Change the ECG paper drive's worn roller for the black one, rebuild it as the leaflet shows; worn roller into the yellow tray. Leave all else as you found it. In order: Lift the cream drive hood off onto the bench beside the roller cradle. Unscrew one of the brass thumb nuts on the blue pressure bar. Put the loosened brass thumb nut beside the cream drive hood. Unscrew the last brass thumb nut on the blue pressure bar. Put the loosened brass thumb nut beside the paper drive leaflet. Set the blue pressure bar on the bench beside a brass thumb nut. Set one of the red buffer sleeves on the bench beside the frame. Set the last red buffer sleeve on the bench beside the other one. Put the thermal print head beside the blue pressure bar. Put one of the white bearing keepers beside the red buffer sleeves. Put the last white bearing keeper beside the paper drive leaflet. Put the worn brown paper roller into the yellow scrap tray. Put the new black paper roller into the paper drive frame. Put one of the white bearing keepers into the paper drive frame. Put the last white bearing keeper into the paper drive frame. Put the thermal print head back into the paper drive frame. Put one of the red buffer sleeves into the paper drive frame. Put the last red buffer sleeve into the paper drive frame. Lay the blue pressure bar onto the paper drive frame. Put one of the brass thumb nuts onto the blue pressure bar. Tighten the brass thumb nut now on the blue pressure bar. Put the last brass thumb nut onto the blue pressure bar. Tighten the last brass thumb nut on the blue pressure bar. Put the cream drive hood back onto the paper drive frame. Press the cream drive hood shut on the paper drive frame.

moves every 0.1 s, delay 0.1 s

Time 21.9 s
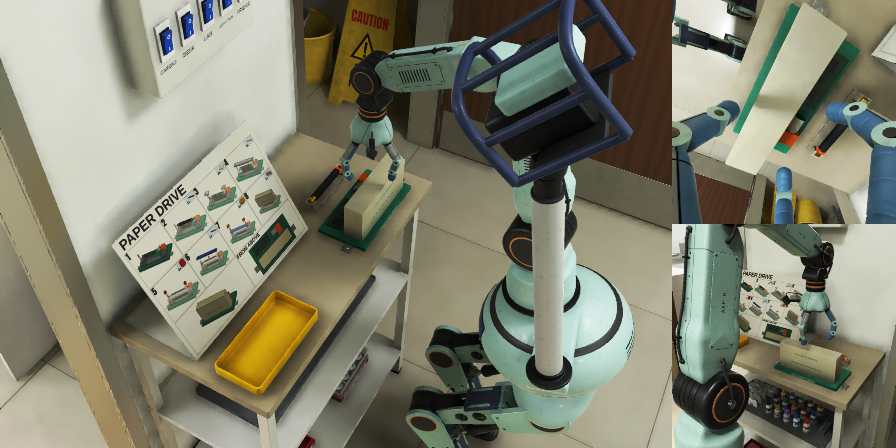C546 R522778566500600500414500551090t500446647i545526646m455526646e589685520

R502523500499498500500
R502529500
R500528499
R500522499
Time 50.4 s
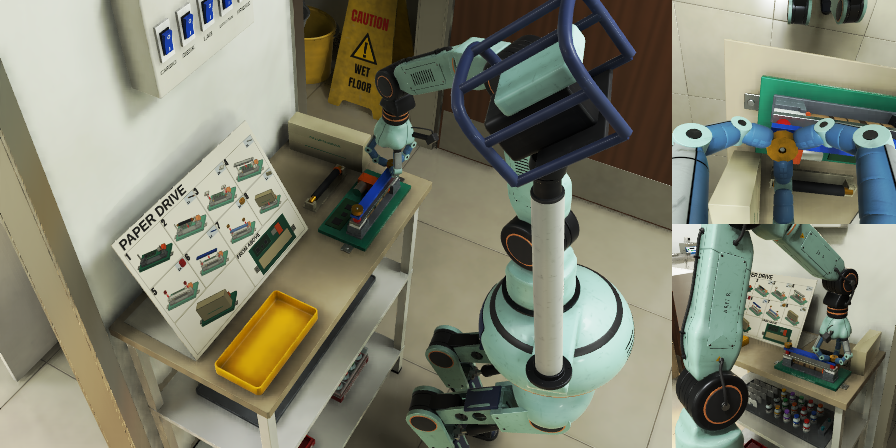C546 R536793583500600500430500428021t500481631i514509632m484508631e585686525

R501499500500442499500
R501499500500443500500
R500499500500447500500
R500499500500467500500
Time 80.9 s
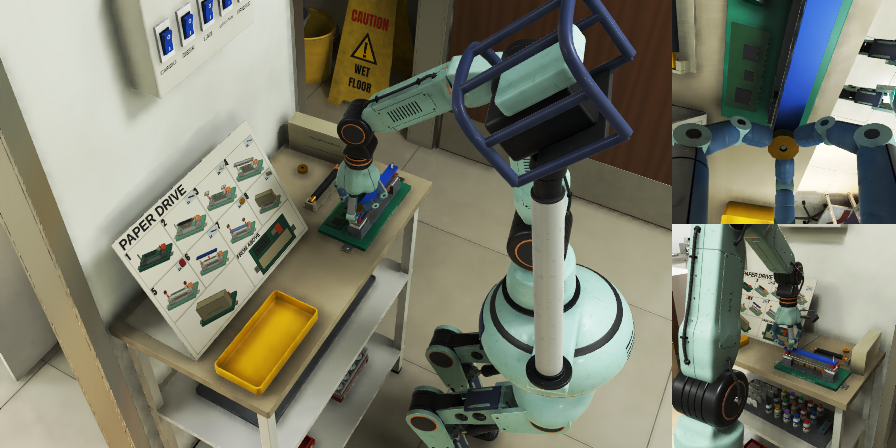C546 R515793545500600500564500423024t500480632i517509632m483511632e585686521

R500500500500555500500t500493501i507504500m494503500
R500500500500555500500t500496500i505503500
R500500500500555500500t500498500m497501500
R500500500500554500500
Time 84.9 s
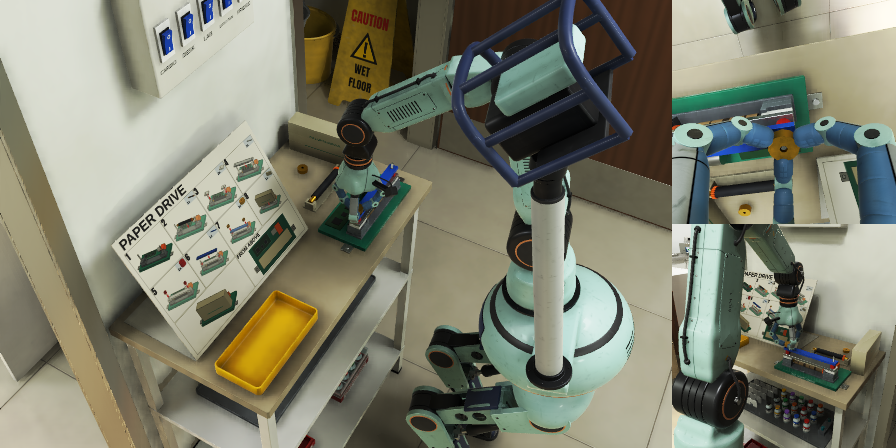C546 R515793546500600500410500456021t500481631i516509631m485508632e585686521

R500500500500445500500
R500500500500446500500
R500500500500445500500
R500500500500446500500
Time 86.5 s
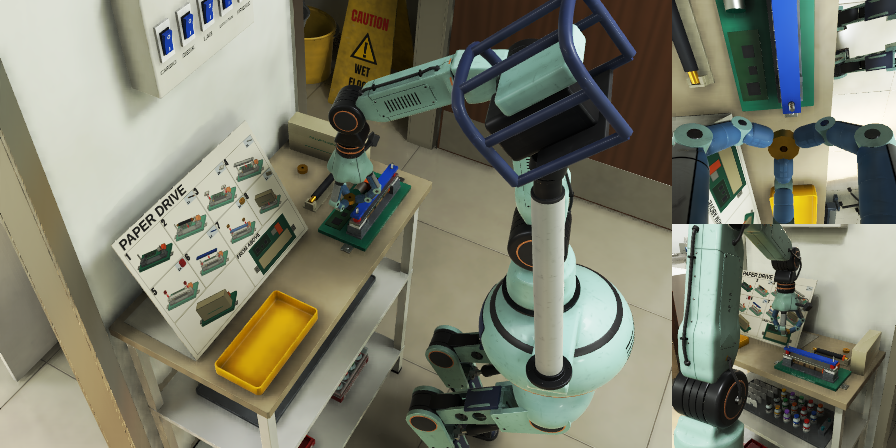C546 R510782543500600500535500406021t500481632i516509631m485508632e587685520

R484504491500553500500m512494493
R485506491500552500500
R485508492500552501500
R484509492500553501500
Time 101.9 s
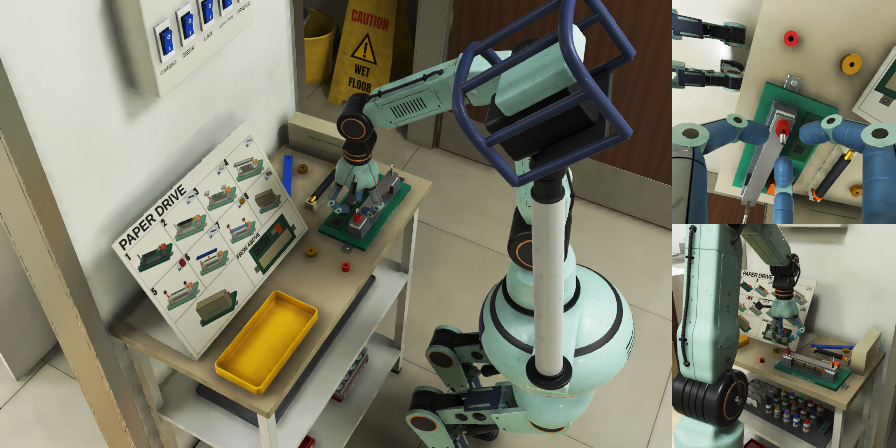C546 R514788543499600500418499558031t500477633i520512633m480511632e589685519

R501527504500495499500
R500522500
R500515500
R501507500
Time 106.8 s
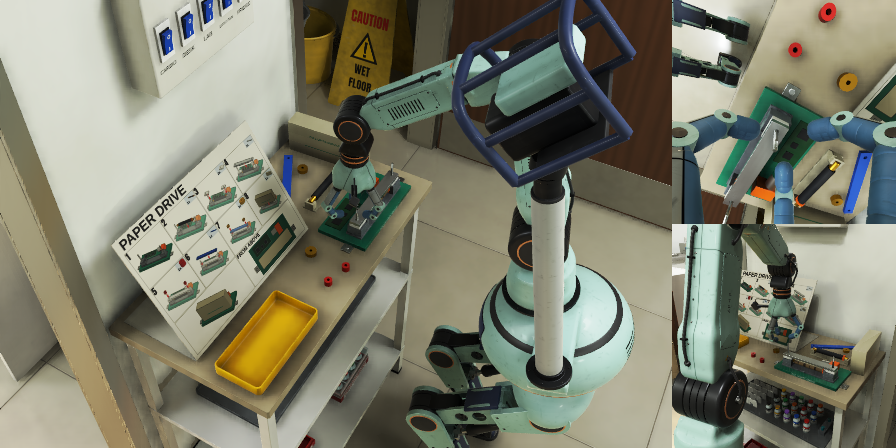C546 R514786542499600499413500550047t500468633i527516632m473516633e588685520

R523507553
R519516542
R513523530
R507527515
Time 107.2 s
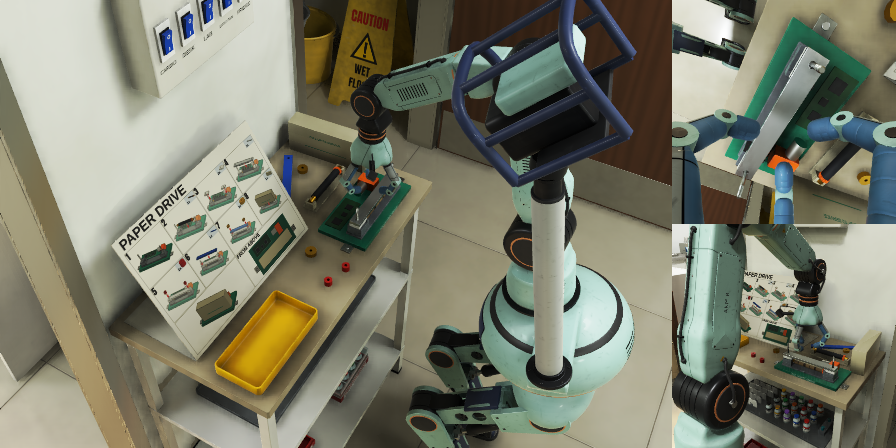C546 R523790563500600499413500550047t500468633i527516632m473516633e587685521

R502529505
R500523501
R500515500501500500500
hold
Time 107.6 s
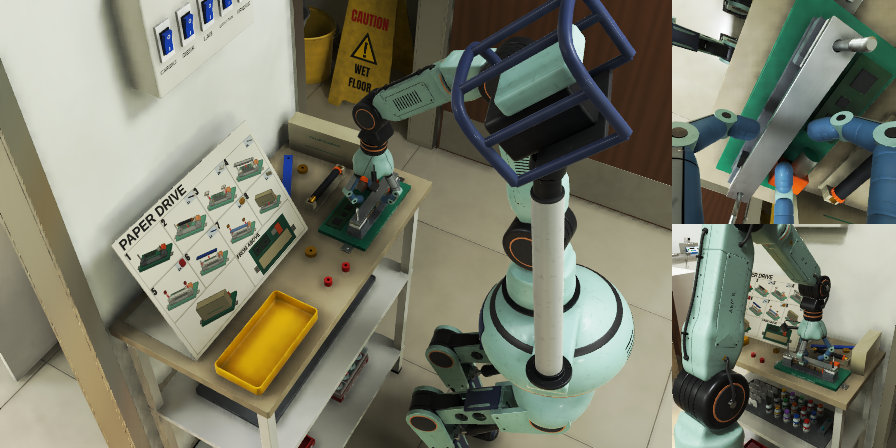C546 R524801565500600500413500550047t500468633i527516632m473516633e582687525

R501502499
hold
R500500500
Rt500505500i495497500m505497500
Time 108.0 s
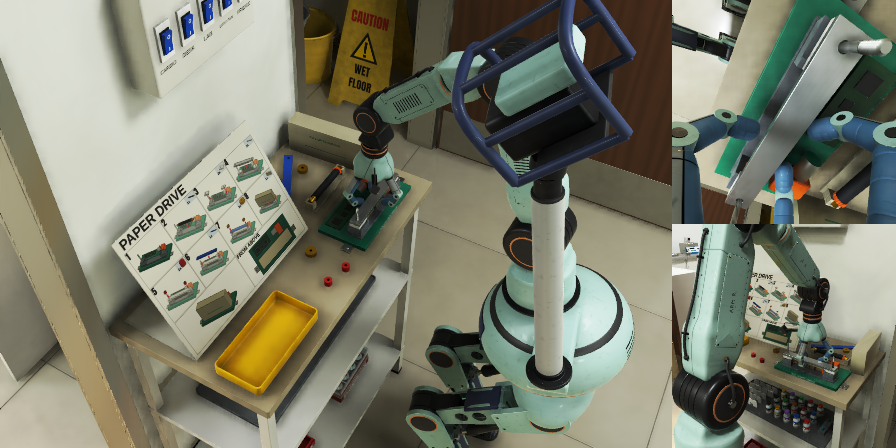C546 R524802565500600500413500550047t500468633i527516632m473516633e581687525

Rt500511500i490494500m511494500
Ri490494500
Ri490494500m511494500
Rt500501498i500498499m501498498
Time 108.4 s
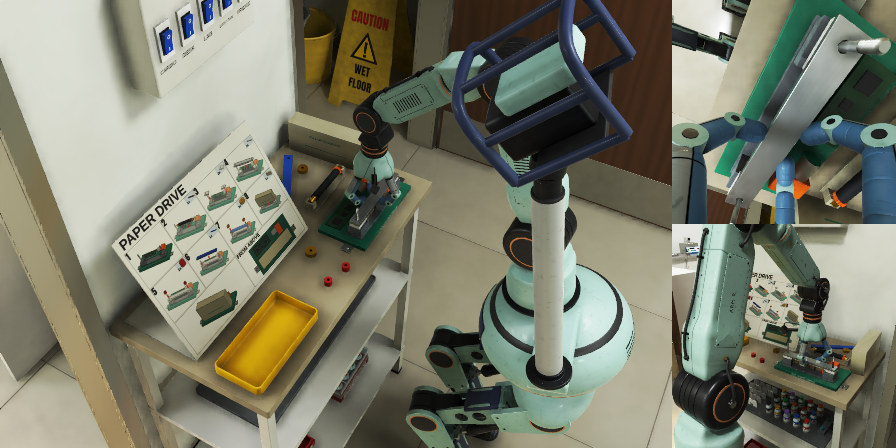C546 R524802565500600500413500550031t500475634i519512633m481513634e581687525

Rt500504496i499497496m502496496
Rt500507495i496495494m503494494
Ri496495496
R500498500m502494497
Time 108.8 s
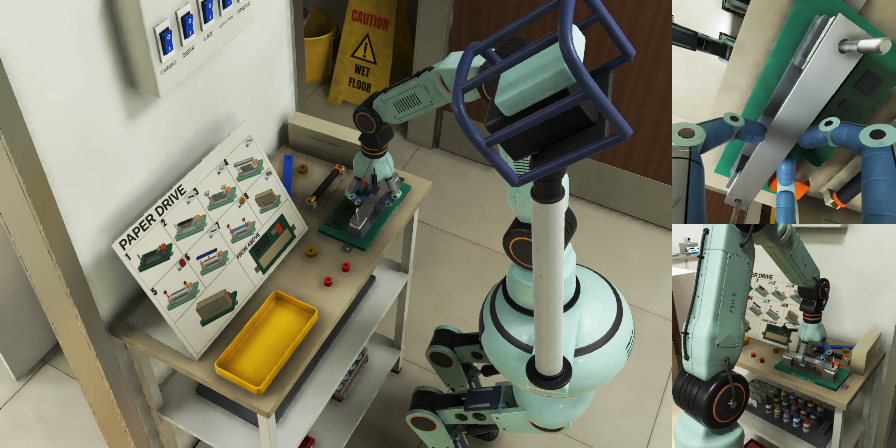C546 R524802565500600500413500550029t500474633i517512631m484512631e581687525

R500491500i498495498
R500484500
R500478500
R500475500
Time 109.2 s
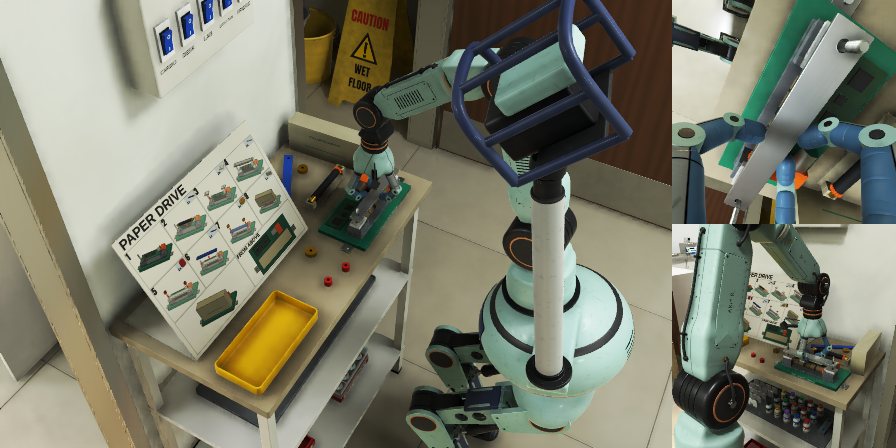C546 R524797565500600500413500550028t500474633i517511631m484511631e583687524

R500477500
R500482500i499495498m501494498
R500489500
R500495500i496496497m504496497
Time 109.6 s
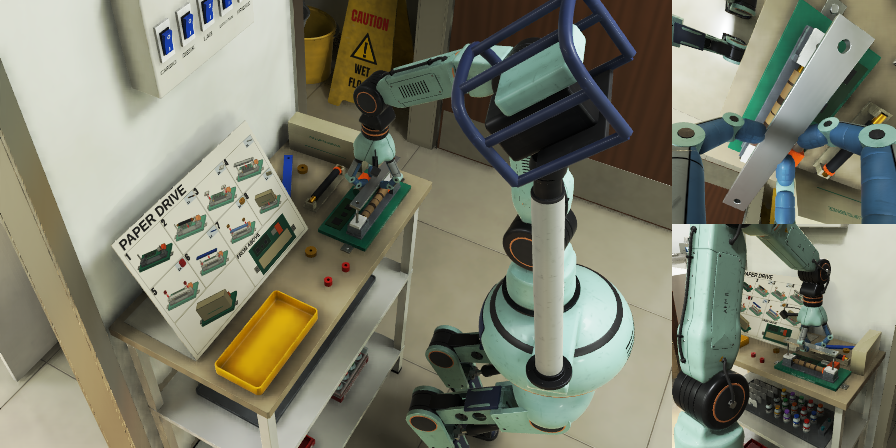C546 R524788565500600500413500550028t500474633i517511631m483511631e587685521

hold
hold
R493491503500498499500
R484483507500496499500
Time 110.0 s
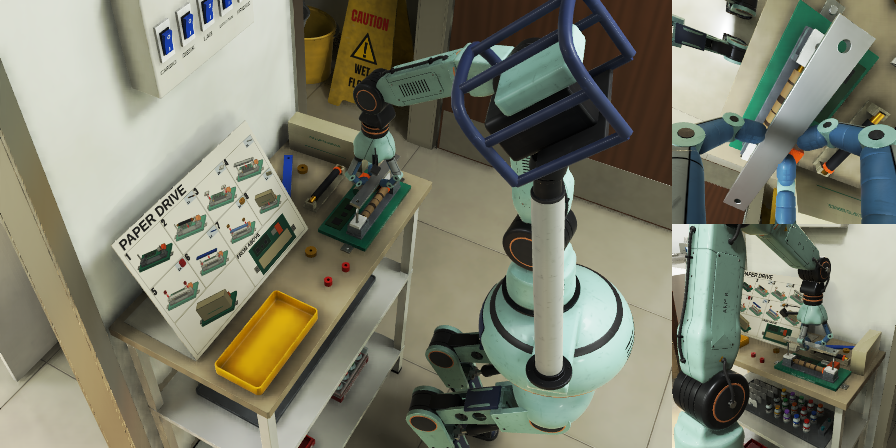C546 R524787565500600500413500550027t500474633i516511630m485511630e588685521

R471486514500492498500
R458492520500488498500
R451499522499486499500
R448505523499486499500
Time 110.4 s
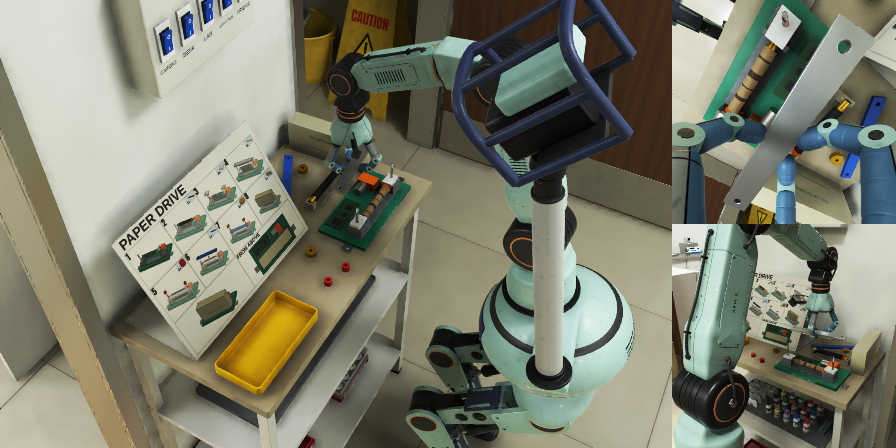C546 R509782572503600500407503537027t500474633i516511630m485511630e579688526

R449511524500486499500
R450516524500486499500
R451521522500486500500
R455526521500487500500
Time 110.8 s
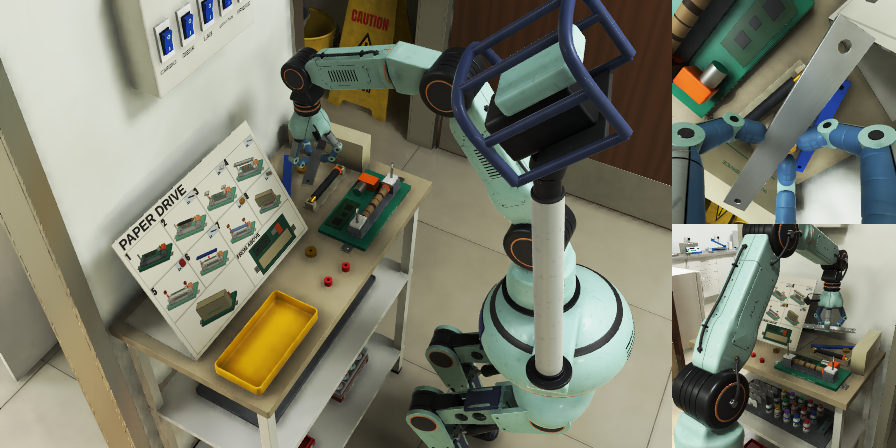C546 R487787583506600500401506516027t500474633i515511630m485511630e558701539

R461533518500489500500
R469539514500491500500
R480539509500494500500
R492532504
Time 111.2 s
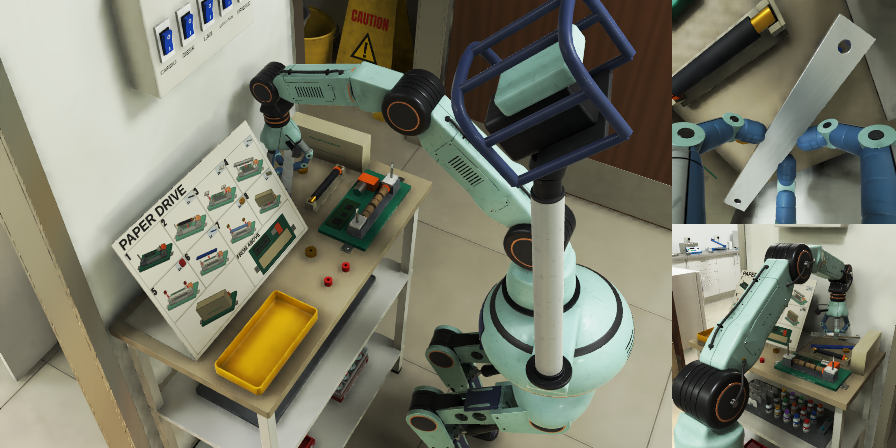C546 R472802590507600500400507500027t500474633i515511630m485511630e542720548

R499522501
R501513500
R500507499
hold
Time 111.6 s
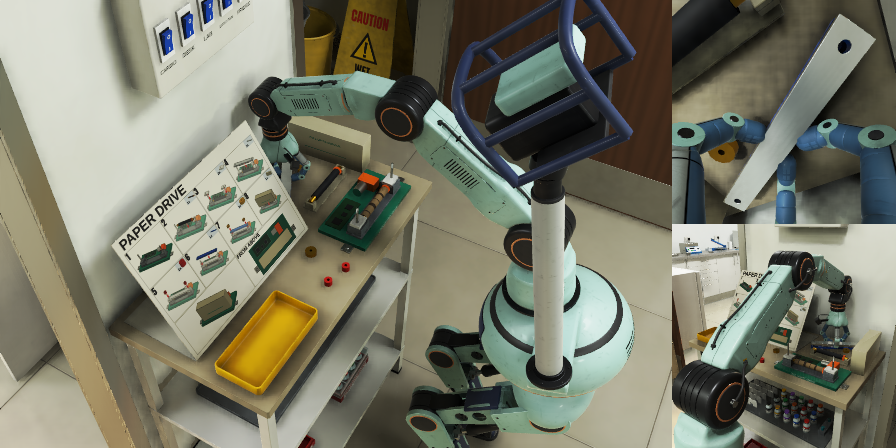C546 R471811591507600500400507500027t500474633i515511630m485511630e539725549

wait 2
Rt500503498i499498499m501498499
R500499500t500500501i499500500m501500500
Rt500498500i502501500m498501500
R500499500t500496499i504502500m496502500
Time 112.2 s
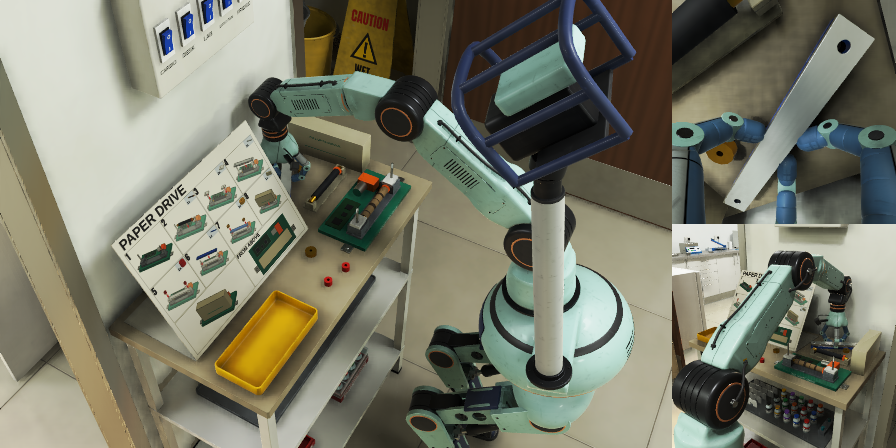C546 R470811590507600500400507500028t500473633i515512630m485512630e539724549

R501497500500500504500t500495499i508503501m492503501
R501492500500500507500i508503502m491503502
R503481500500499505500t500499500i506501502m493501502
R505471500500497502500t500501500
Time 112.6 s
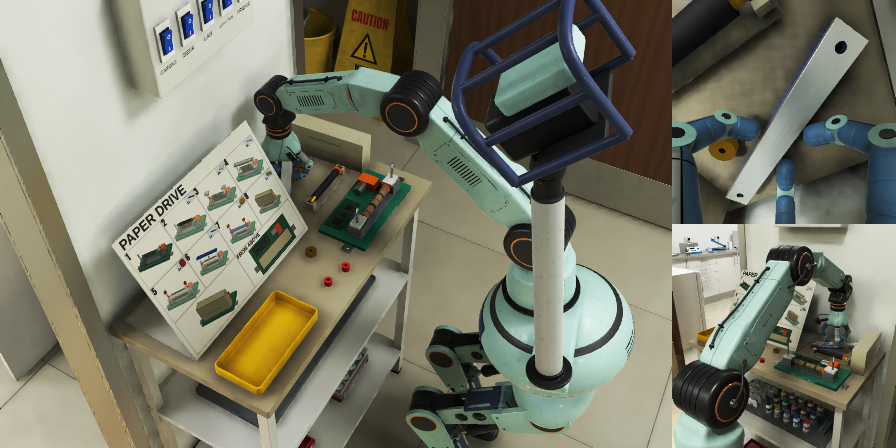C546 R471808590501600500400501499042t500468632i523515631m477515632e541721548

R517464499500492500500t500502500i502500501
R532461498500486500500
R544466496500481500500
R551474495500477499500
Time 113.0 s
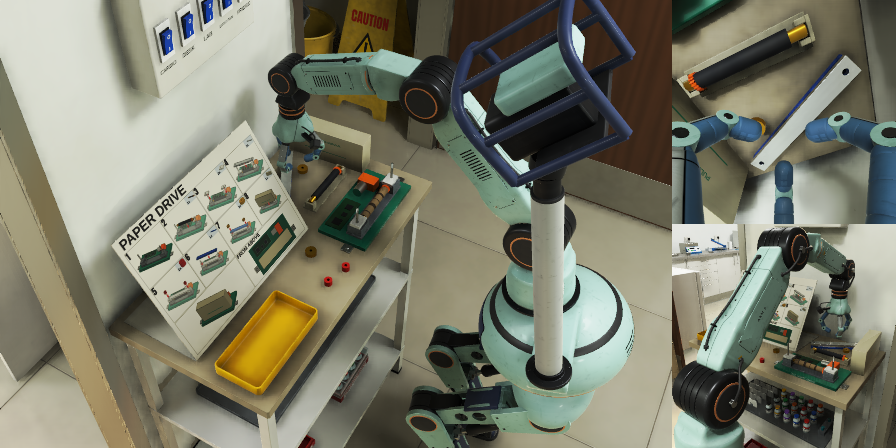C546 R480793590499600500401499484044t500470632i525515632m474515632e550710545

R556482495500475499500
R558487495500474499500
R559493495500474499500
R558499495500474498500
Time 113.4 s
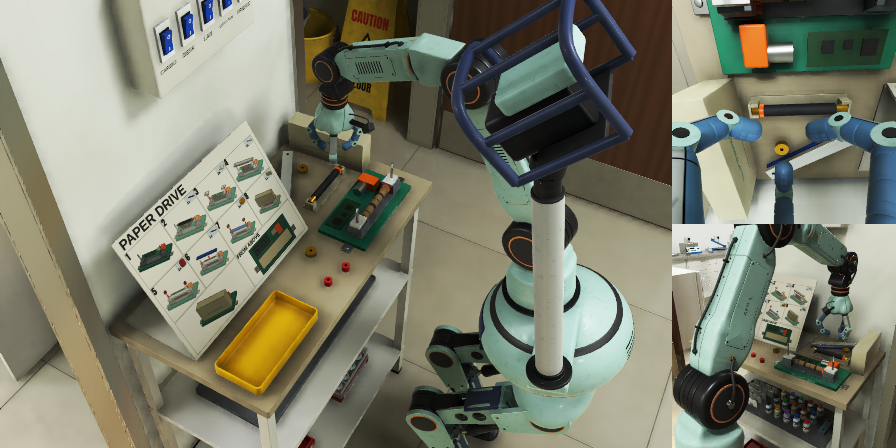C546 R505786587499600501415499448044t500470632i526515632m474515632e568695537

R559505495500473498500
R557510495499474499500
R547517495499479499500
R535525497500484499500
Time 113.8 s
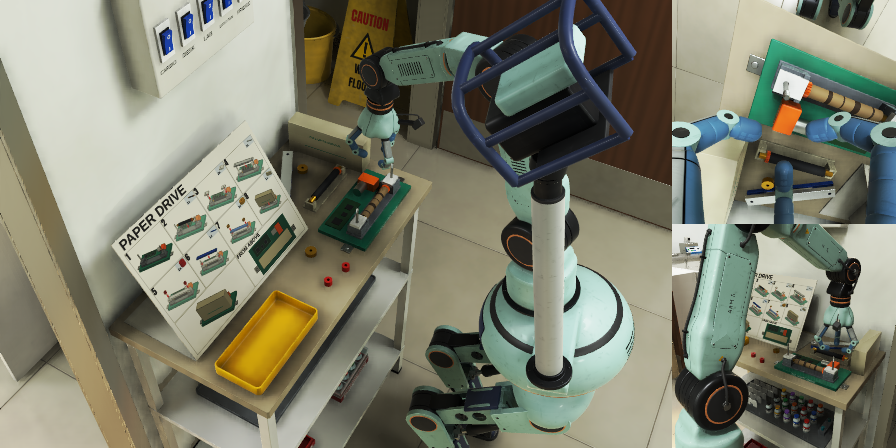C546 R530789585499600500440499420044t500470632i526515632m474515632e582688528

R519529499501491499500
R506528499
R501522500500500499500
R500514500
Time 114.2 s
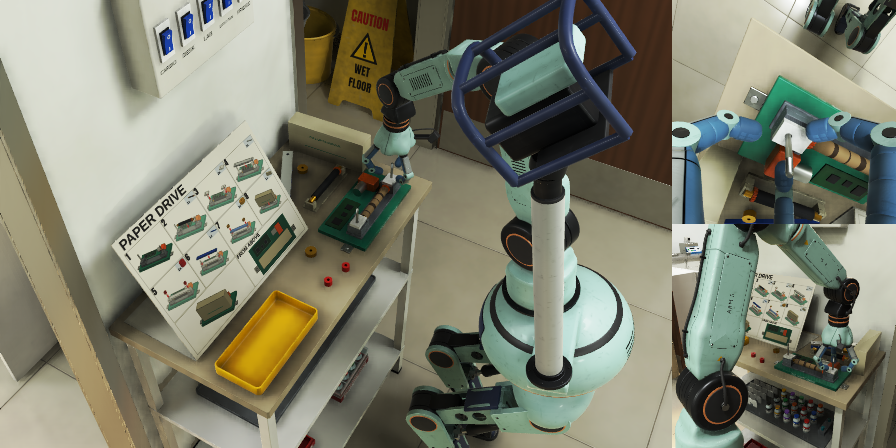C546 R537801584500600500450500413044t500470632i526515632m474515632e582688528

R500507500
hold
hold
hold
Rt500513500i490494500m510494500
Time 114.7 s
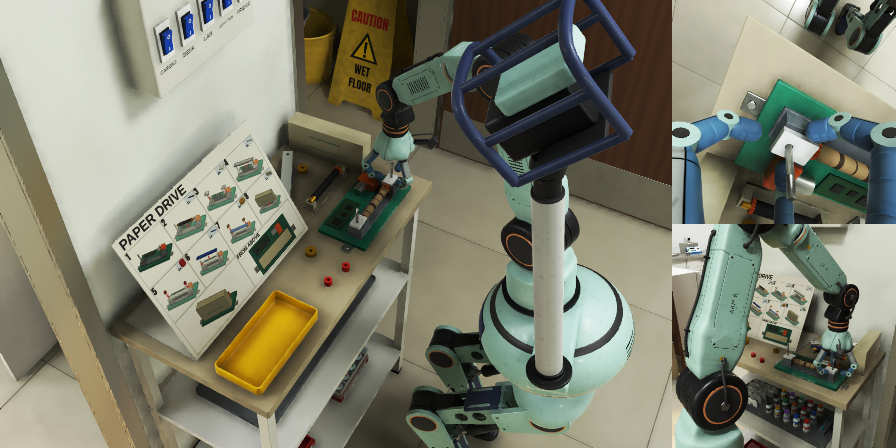C546 R537803584500600500450500414044t500470632i526515632m474515632e581688530

hold
Rt500511500i490494500m511494500
Rt500508500i500500499m500500499
Rt500507500i500501499m500501499
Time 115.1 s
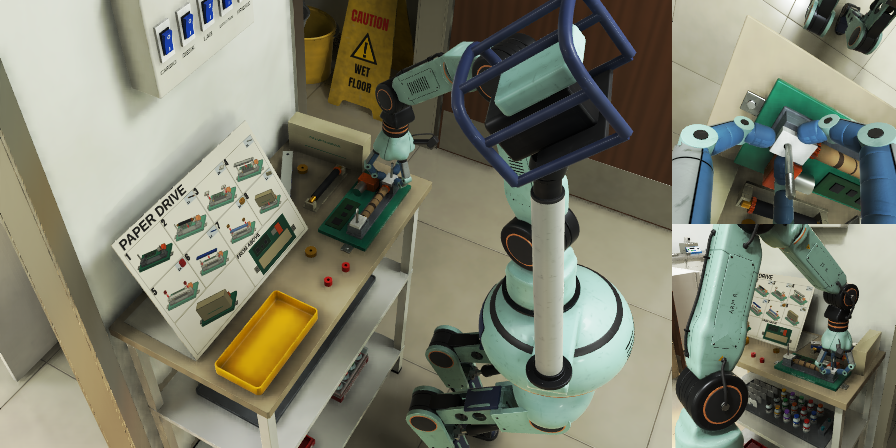C546 R537803584500600500450500414024t500483633i519510634m481510634e581688530

Rt500495499i495498497m505498497
Rt500495498i491495496m510495496
Rt500498497i489494494m511494494
R500496500
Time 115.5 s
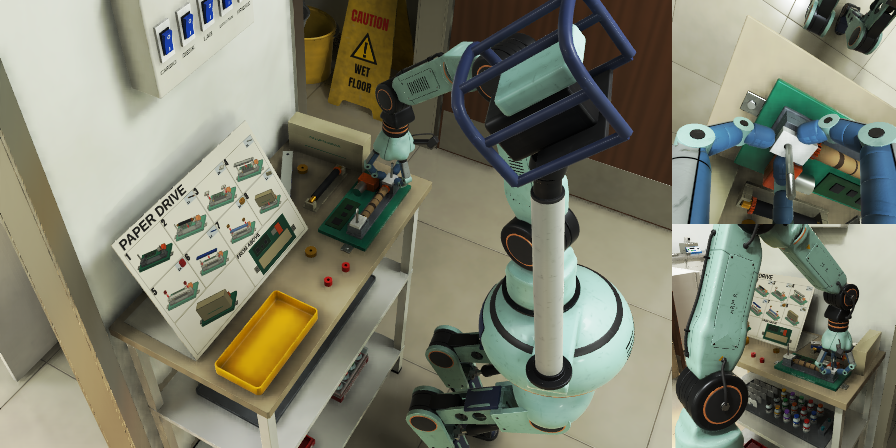C546 R537803584500600500450500414025t500482631i520510633m481509633e581688530

R500488501
R500480501
R501476501
R501474501
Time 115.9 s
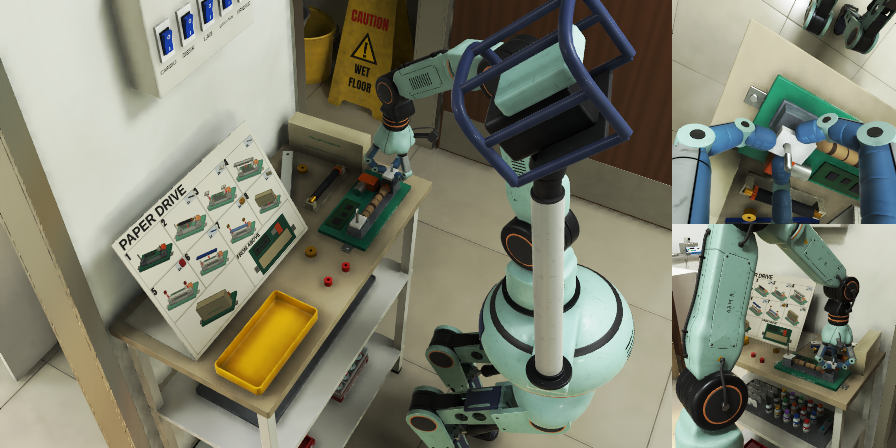C546 R537797584500600500450500414023t500484630i519509633m481508633e582687528

R500473501
R497473496500501500500
R490473487500503500500
R481477474500506500500
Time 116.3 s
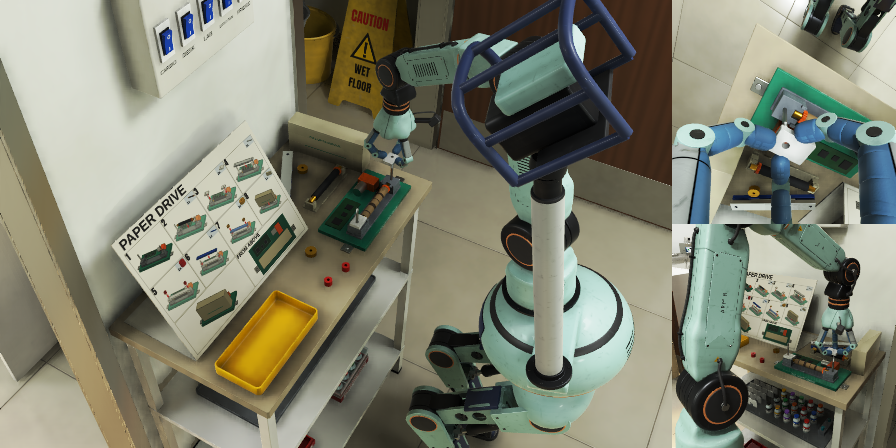C546 R536785582500600501449500414023t500483630i519508633m481507633e587686523

R472485461500509500500
R467494454499510500500
R465500451499511500500
R464505450499512500500
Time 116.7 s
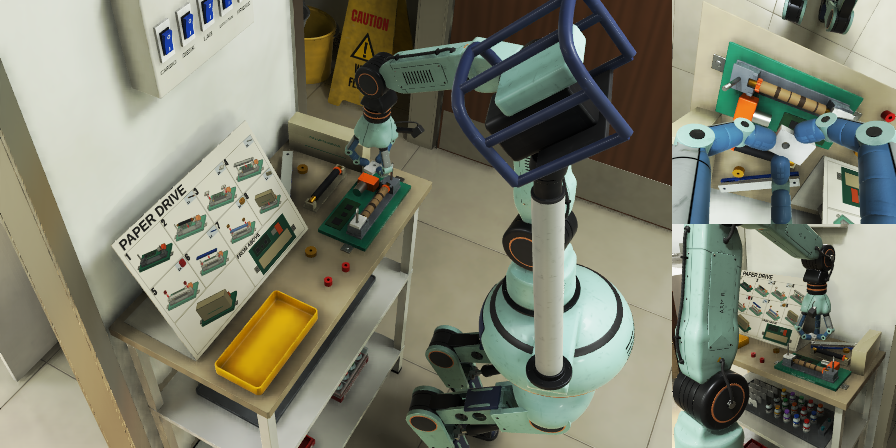C546 R523779565500600501437501422023t500483630i519508633m481507633e590685519

R465509450499512501500
R465513451499511501500
R465517451499511500500
R466521452499511500500
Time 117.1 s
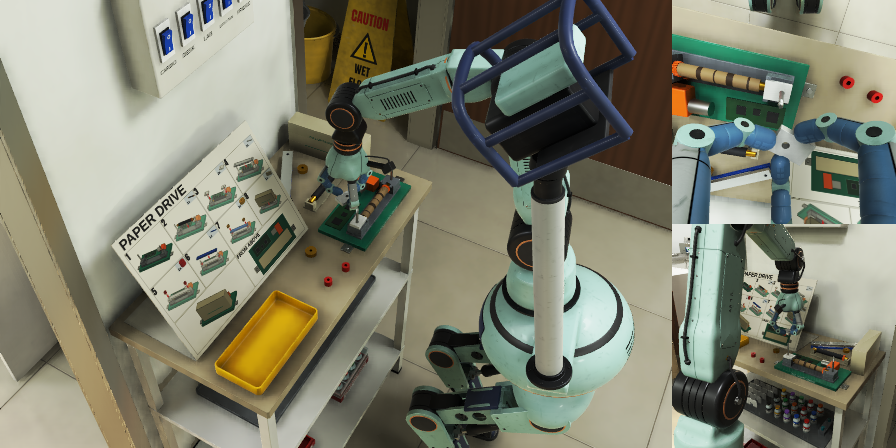C546 R507784544501600501425501434023t500483630i519508633m481507633e585686521

R468526454499510501500m510498495
R471532458499509501500
R474540464499508501500
R481543474499506501500
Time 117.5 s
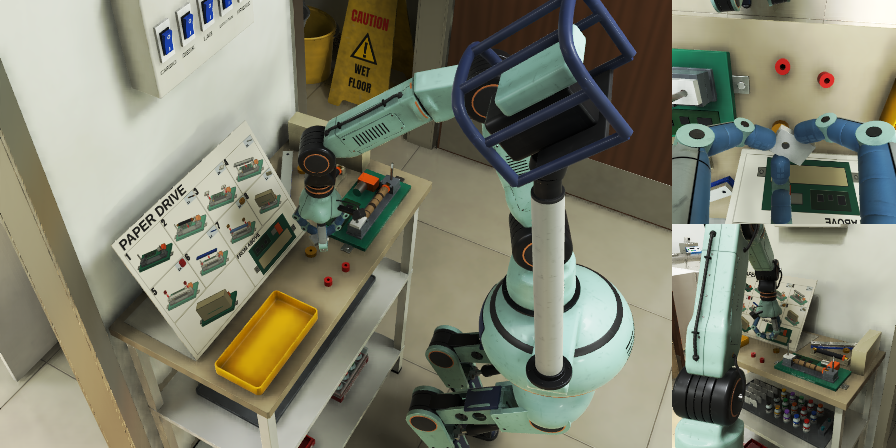C546 R494796524501600501416501446022t500483630i519508633m481507632e571690520

R491540486499503501500
R497532495
R499522499499501501500
R500511500
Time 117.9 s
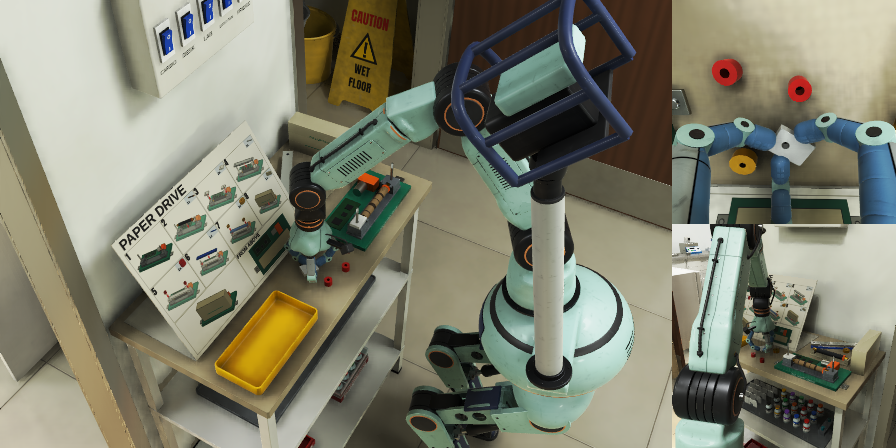C546 R490812519501600501414501450022t500483630i519508633m481507632e559696519

R501505500
hold
hold
R500501500i495499498m505499498
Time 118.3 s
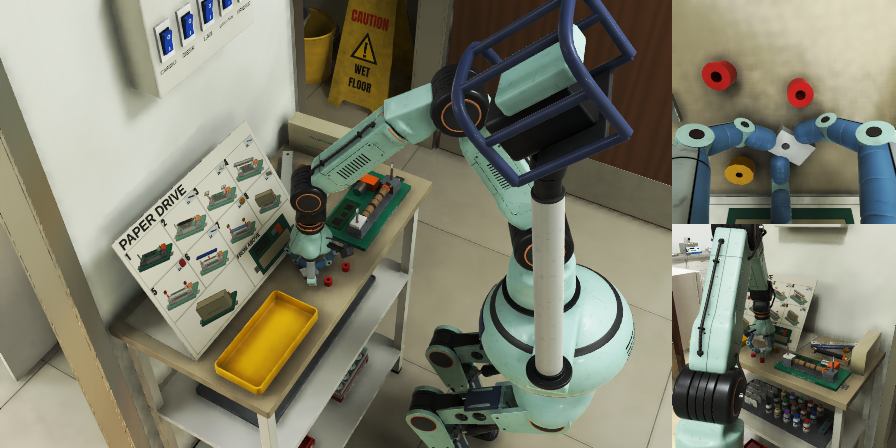C546 R490813519500600500413500450022t500483629i519508632m481507632e558697519

R500500500i500500501m500500501
Rt500498500i502501500m498501500
R500498500t500495500i504502500m496502500
R500490501t500492501i506505500m494505500
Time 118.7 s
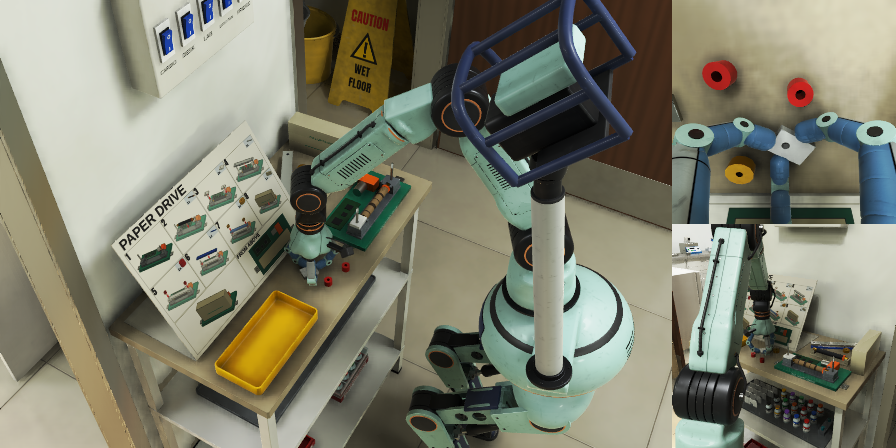C546 R490813519500600500413500450025t500482630i520508633m480507633e558697519

R501479502500504500500t500493502i504505500m496506500
R506467506500518500500t500495502i502504500
R511461511500533500500t500497502i500502500m500503500
R514463515500544500500
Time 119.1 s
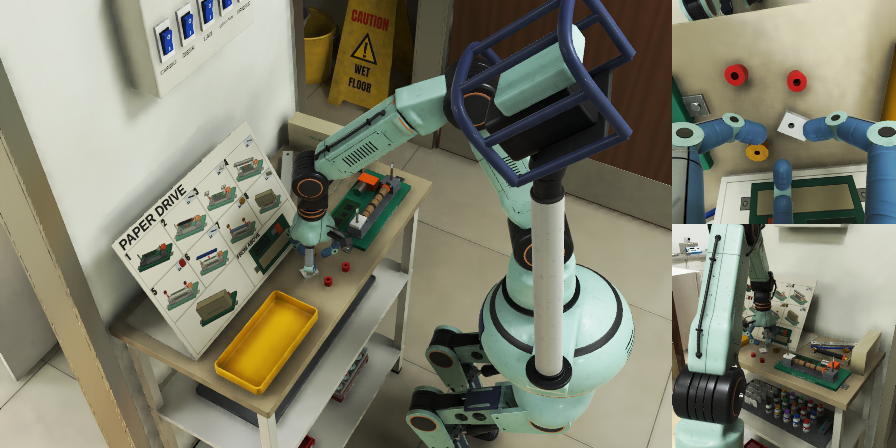C546 R491802521500600500405500468039t500474632i525513633m475513633e563694520

R515471517500549499500
R516478518500551499500
R516482518500551500500
R516485517501551500500
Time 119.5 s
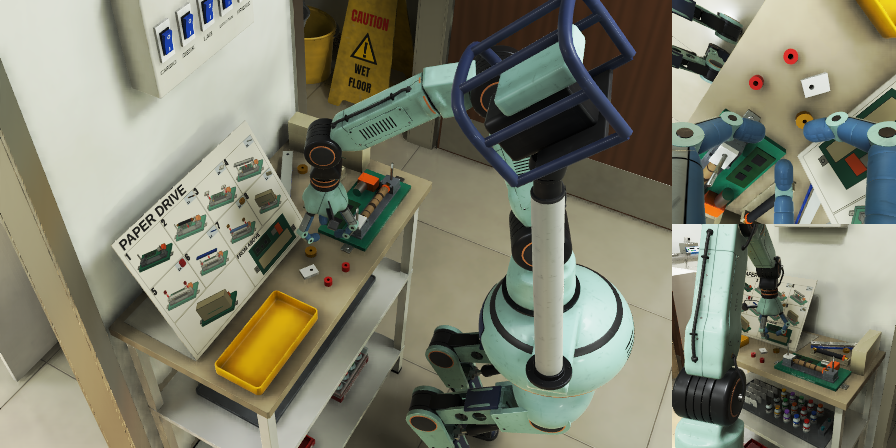C546 R498790528500600500409500541040t500473633i524514633m476514633e575689521

R516488517501551499500
R516492518500551499500
R516495518500551500500
R516499518500552500500
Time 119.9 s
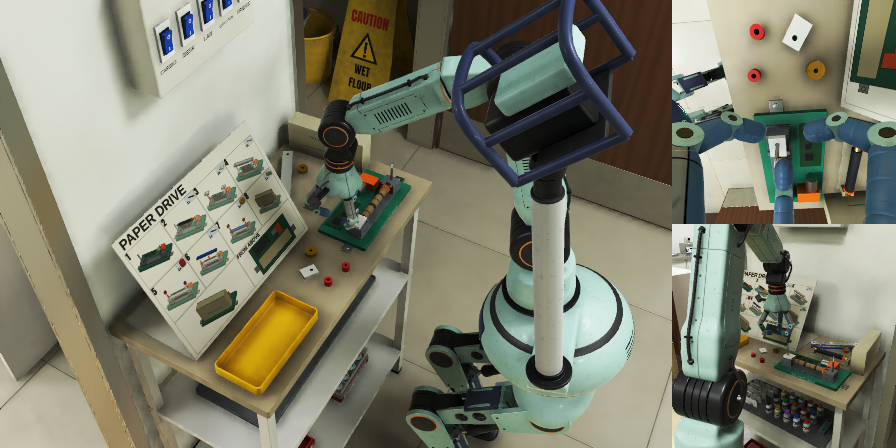C546 R506785536500600500465500594040t500473633i524514633m476514633e583686520

R516505517500551500500
R515517516501547500500
R513528513501539499500
R508533508500524499500
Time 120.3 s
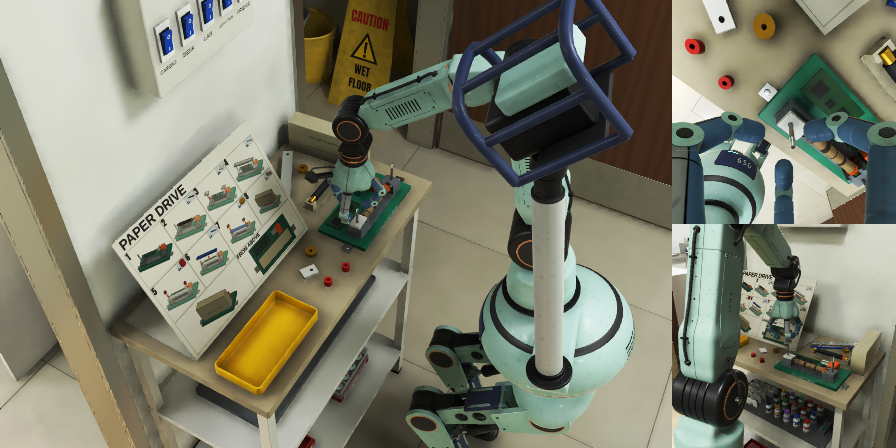C546 R513790543500600500537500593040t500473633i524514633m476514633e586686520

R503532503500509500500
R500523500
R500514500
R500508500
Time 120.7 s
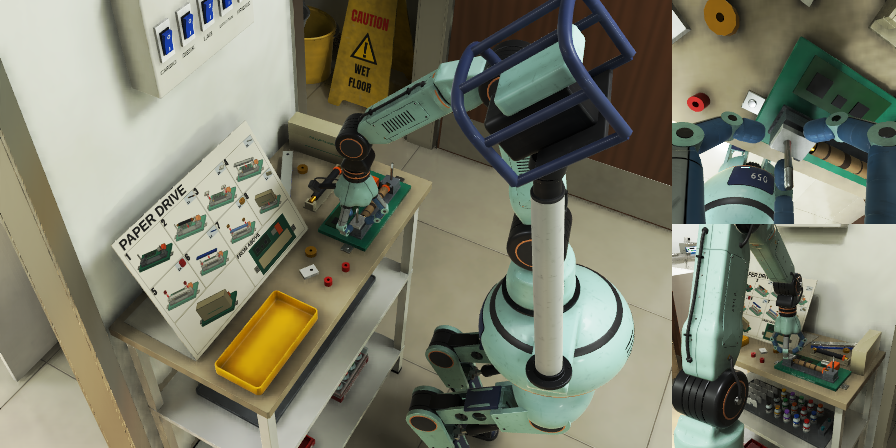C546 R514802545500600500550500586040t500473633i524514633m476514633e580687522

hold
hold
hold
Rt500513500i489494500m510494500
hold
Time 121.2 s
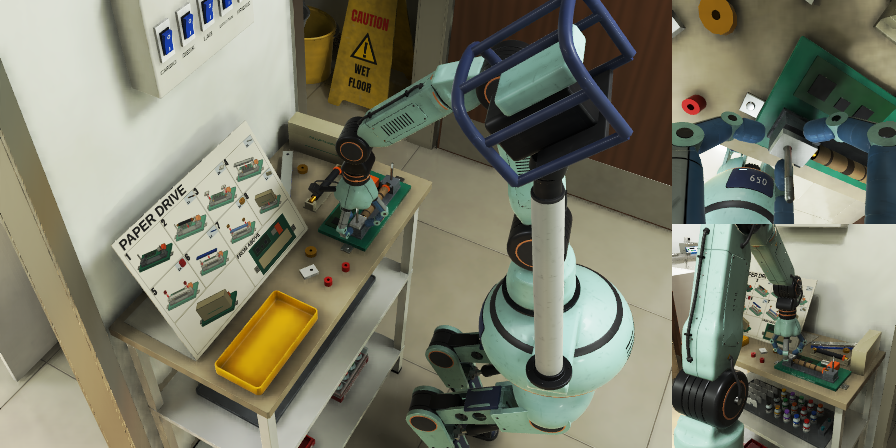C546 R514803545500600500550500587040t500473633i524514633m476514633e579688523

Rt500511500m511494500
Rt500500499i496499498m503499498
Rt500496498i493497495m506498495
Rt500499497i489495492m509496493
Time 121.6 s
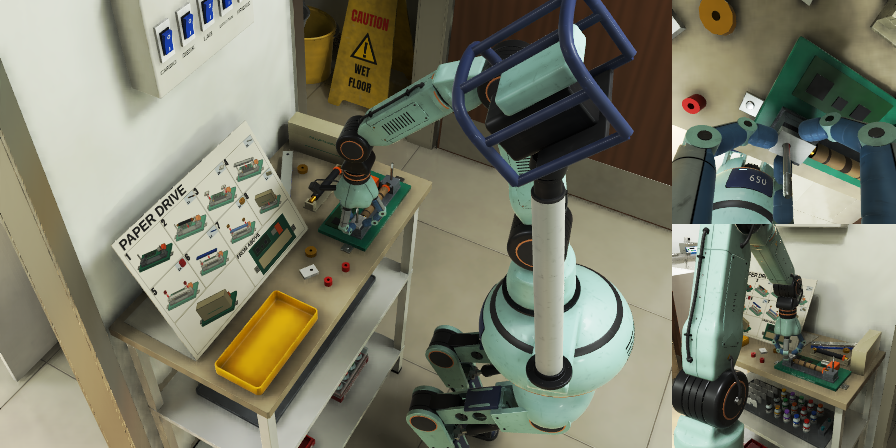C546 R514803545500600500550500587026t500485633i522511636m480510635e580688523

Rt500502498i488494493m511495493
hold
Rt500501499i491497495
hold
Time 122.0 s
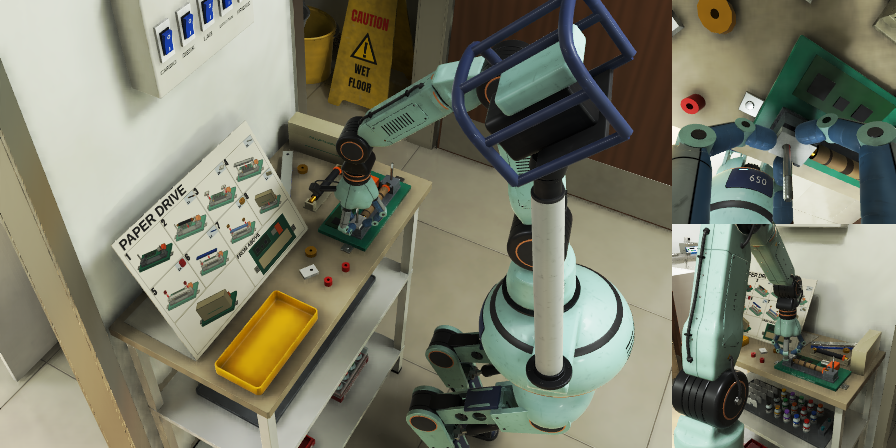C546 R514803545500600500550500587023t500484630i519508632m480510633e579688523

R499495499
R499488499
R499481499
R499476499
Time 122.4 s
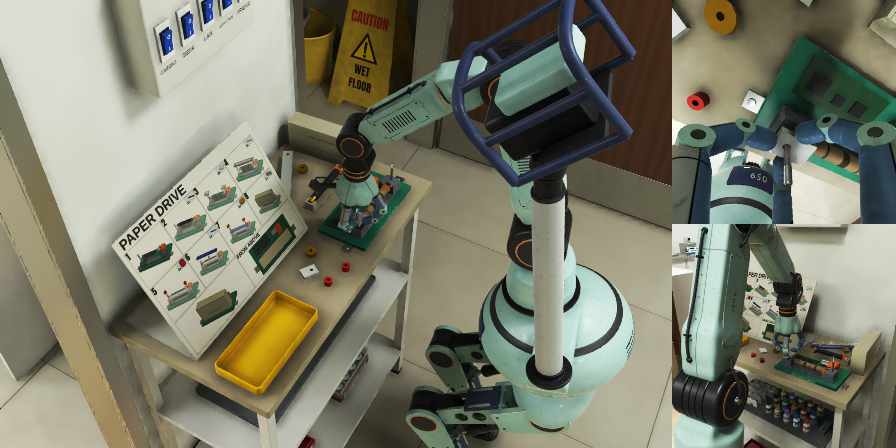C546 R514800545500600500550500587023t500484629i519509632m480509633e581687522

R499473499
R499473499
R494473495500495500500
R486474488500485500500
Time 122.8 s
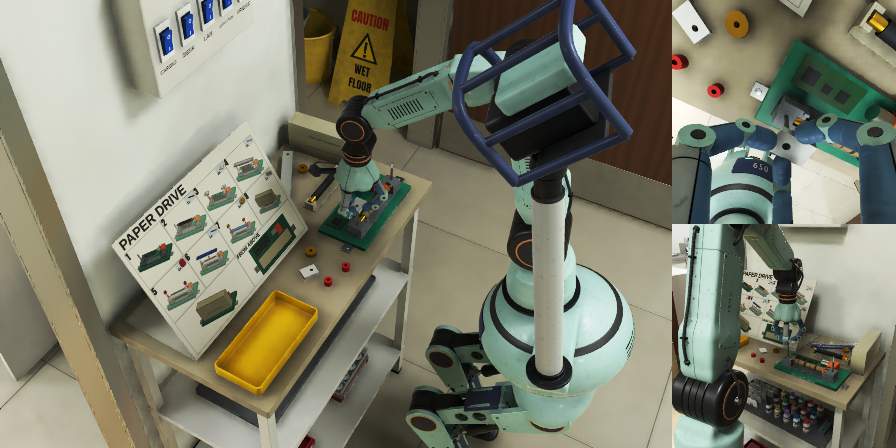C546 R514789545500600500549500587023t500484629i519508632m481509633e586685520

R475480479500472500500
R465492470500460499500
R458503463500452499500
R456512462499450500500
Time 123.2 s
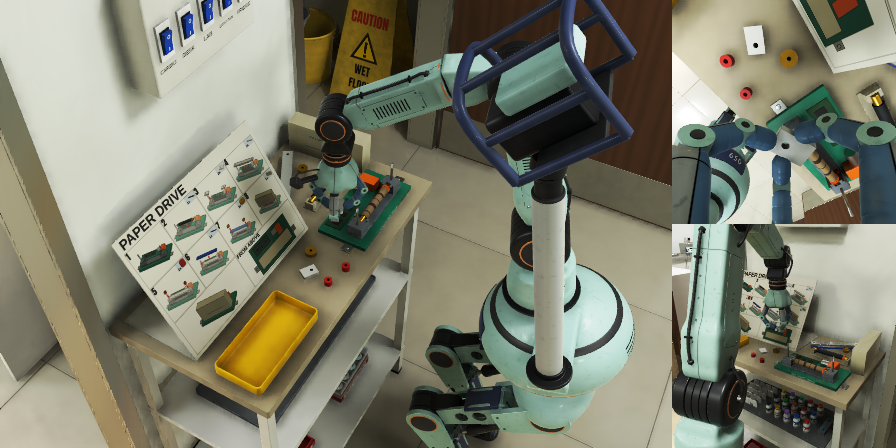C546 R501782534501600501503499600023t500484630i519508632m481508633e582686520

R456519461499450500500
R459526464499453501500
R463534467499457501500
R469541473499464501500
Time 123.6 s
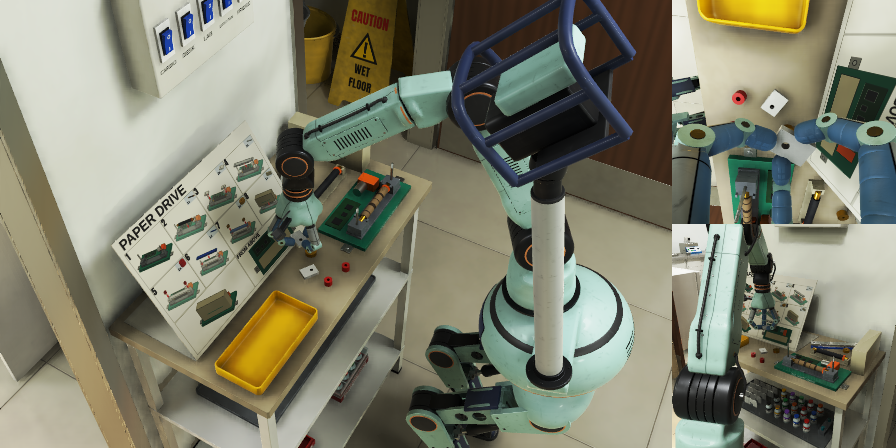C546 R482791518501600501434500575023t500484630i519508632m481508633e564694519

R478544481499474501500
R488541490499486501500
R496532497500495501500
R500521500
